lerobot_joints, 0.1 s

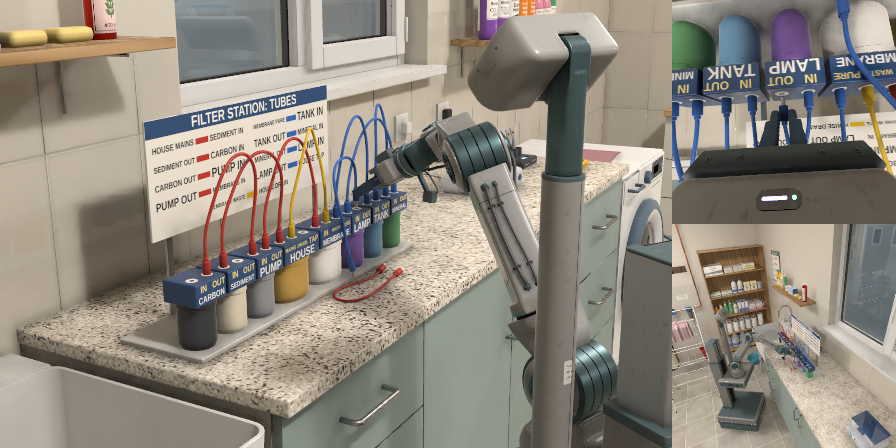R joints -14 30 -40 78 77 56 -82, 756 -13 1076, 71 44 -55, -53 85 -1, 12. Torso joints 370. Base. Camera -928 884 1523, 86 -43 -26, -45 -89 -2
{"j1.pos": -13.9, "j2.pos": 30.2, "j3.pos": -39.5, "j4.pos": 78.1, "j5.pos": 76.8, "j6.pos": 56.5, "j7.pos": -82.1, "grip.pos": 11, "t1.pos": 369.7, "forward.pos": 0.0, "left.pos": 0.0, "turn_left.pos": 0.0}

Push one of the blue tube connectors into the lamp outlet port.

{"j1.pos": -13.8, "j2.pos": 30.4, "j3.pos": -39.1, "j4.pos": 79.0, "j5.pos": 77.4, "j6.pos": 55.9, "j7.pos": -83.3, "grip.pos": 0, "t1.pos": 369.6, "forward.pos": 0.0, "left.pos": 0.0, "turn_left.pos": 0.0}
